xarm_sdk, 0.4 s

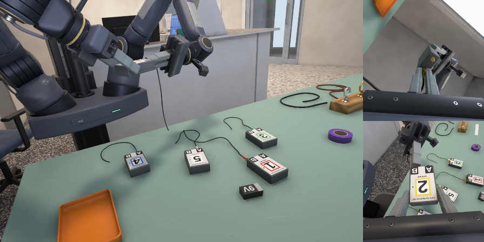R 505 2 278, -15 73 -66, 98 21 0, 54. L 471 86 272, 21 -98 -1, 49 10 86, 7. Camera 1022 -207 362, -76 52 -40, 59 80 -9
right.set_servo_cartesian([505.3, 1.8, 278.1, 179.9, -48.6, 102.0])
right.set_gripper_position(421)
left.set_servo_cartesian([470.5, 85.9, 272.1, 90.4, 30.3, 12.2])
left.set_gripper_position(57)

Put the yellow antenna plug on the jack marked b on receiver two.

right.set_servo_cartesian([505.1, 2.7, 278.4, 180.1, -48.7, 101.7])
right.set_gripper_position(345)
left.set_servo_cartesian([470.4, 84.8, 272.3, 90.6, 24.1, 12.2])
left.set_gripper_position(3)
